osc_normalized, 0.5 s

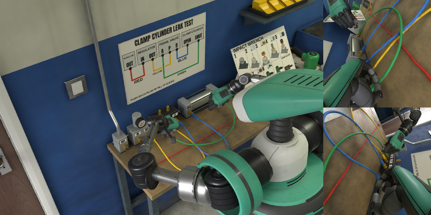R 568 -254 85, 47 -6 -88, 12 99 0, 8, tips 17 31 106, 18 64 108, 6 43 74, -10 40 66, -21 40 59. L 609 7 32, 39 2 -92, -4 100 0, 0, tips 18 -39 107, 19 -53 108, 7 -46 62, -10 -44 56, -22 -42 51. Base. Camera -374 671 1139, 66 -43 -62, -58 -81 -6

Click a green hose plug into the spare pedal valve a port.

[0.000, 0.000, 0.000, 0.000, 0.000, 0.000, 0.84, 0.000, 0.000, 0.000, 0.000, 0.000, 0.000, 0.000, 0.000, 0.000, 0.000, 0.000, 0.000, 0.000, 0.000, 0.000, -0.060, -0.014, 0.000, 0.000, 0.000, 0.000, 1.00, 0.000, 0.000, 0.000, 0.000, 0.000, 0.000, 0.000, 0.000, 0.000, 0.000, 0.000, 0.000, 0.000, 0.000, 0.000, 0.000, 0.000, 0.000]
